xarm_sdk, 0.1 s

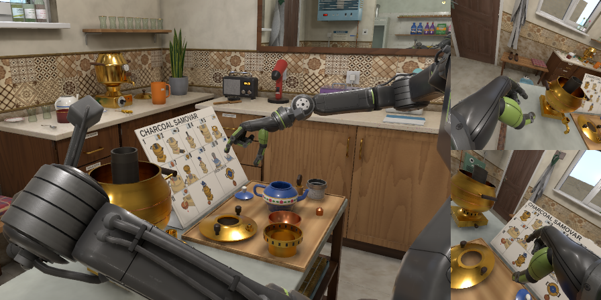R 552 -366 941, 33 28 -90, 89 24 39, 51, tips 15 1 125, 15 92 126, 6 43 74, -10 40 66, -21 39 59. L 590 294 1038, 7 -81 -58, -100 -9 0, 20, tips 15 -22 124, 15 -71 125, 6 -43 74, -10 -40 66, -21 -39 59. Base. Camera 250 688 1279, 30 -91 -28, -95 -32 0
right.set_servo_cartesian([552.2, -365.7, 940.8, 156.4, -9.8, 109.4])
right.set_gripper_position(455)
right.move_thumb(15.4, 1.3, 124.5)
right.move_index(15.2, 92.1, 125.6)
right.move_middle(6.1, 43.3, 74.1)
right.move_ring(-9.8, 40.1, 66.1)
right.move_little(-21.3, 39.0, 59.4)
left.set_servo_cartesian([589.7, 294.0, 1038.5, -179.9, -54.8, -85.1])
left.set_gripper_position(177)
left.move_thumb(14.6, -22.2, 124.4)
left.move_index(15.0, -71.0, 125.2)
left.move_middle(6.3, -43.4, 73.9)
left.move_ring(-9.6, -39.8, 65.7)
left.move_little(-21.2, -39.1, 59.3)
base.move(0.0, 0.0, 0.0)

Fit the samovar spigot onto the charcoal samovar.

right.set_servo_cartesian([532.0, -391.4, 931.0, 156.0, -3.9, 116.9])
right.set_gripper_position(456)
right.move_index(15.2, 92.2, 125.6)
right.move_middle(6.1, 43.3, 74.2)
right.move_ring(-9.9, 40.1, 65.9)
right.move_little(-20.6, 39.1, 58.9)
left.set_servo_cartesian([589.8, 293.9, 1038.4, -179.9, -54.8, -85.1])
left.set_gripper_position(176)
left.move_thumb(14.7, -22.4, 123.9)
left.move_index(14.7, -71.2, 125.2)
left.move_middle(6.1, -43.3, 73.1)
left.move_ring(-9.7, -39.8, 65.7)
left.move_little(-21.1, -39.1, 59.4)
